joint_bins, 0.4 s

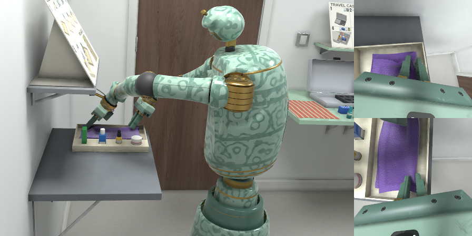R joints 55 46 -61 131 66 -99 78, 472 -139 40, 49 21 -84, 41 -91 1, 15. L joints 101 -13 -117 56 80 -61 96, 655 -105 39, 61 -9 -78, -14 -99 1, 15. Torso joints 248. Base. Camera 298 1506 679, -1 -94 -34, -100 -2 8

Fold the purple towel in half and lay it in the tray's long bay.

145 140 138 141 161 115 135 59 151 145 136 169 136 110 145 56 128 128 128 128
